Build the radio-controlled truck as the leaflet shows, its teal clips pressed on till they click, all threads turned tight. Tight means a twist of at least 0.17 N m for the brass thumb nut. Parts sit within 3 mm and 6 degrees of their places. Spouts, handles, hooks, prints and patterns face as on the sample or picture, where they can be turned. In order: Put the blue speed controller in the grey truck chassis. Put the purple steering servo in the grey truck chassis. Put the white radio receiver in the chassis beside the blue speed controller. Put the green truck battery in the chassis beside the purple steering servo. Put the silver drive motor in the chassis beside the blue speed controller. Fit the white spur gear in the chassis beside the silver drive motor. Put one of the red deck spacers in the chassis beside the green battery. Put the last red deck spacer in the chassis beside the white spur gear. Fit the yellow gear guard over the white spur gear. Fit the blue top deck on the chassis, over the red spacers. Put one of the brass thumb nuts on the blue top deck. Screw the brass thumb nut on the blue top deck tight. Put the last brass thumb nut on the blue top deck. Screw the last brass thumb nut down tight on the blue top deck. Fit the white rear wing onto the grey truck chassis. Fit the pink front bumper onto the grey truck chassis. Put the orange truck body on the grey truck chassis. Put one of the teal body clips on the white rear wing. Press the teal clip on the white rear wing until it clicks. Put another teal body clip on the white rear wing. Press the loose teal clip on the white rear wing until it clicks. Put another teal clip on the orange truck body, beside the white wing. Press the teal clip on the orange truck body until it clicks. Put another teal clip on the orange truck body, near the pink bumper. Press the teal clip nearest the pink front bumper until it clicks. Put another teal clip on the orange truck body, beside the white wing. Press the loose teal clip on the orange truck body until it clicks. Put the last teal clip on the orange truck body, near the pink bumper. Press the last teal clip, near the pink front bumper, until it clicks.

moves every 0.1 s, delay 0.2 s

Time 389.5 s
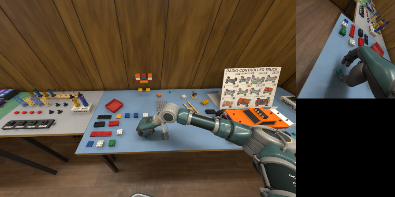C542 R497632323497600501401497512027t515526624i524568626m506568626r490540566l479539560e595580285

hold
R500500499
R500501499
hold
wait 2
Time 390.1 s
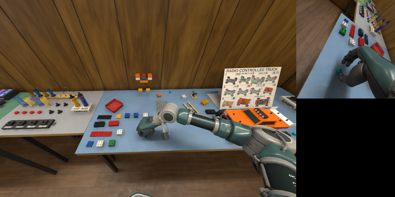C542 R497632323497600500401497512027t515526624i524568626m506568626r490540566l479539560e595580285

R499505499
R499511499
R499514499
R499512499
R499507499
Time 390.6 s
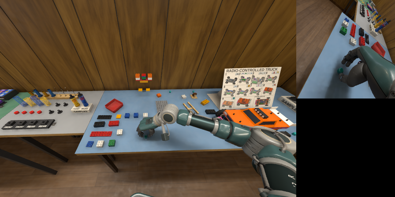C542 R497635323497600500401497512027t515526624i524568626m506568626r490540566l479539560e595581285

R499503499
hold
hold
Rt500502500i500496500m500497500
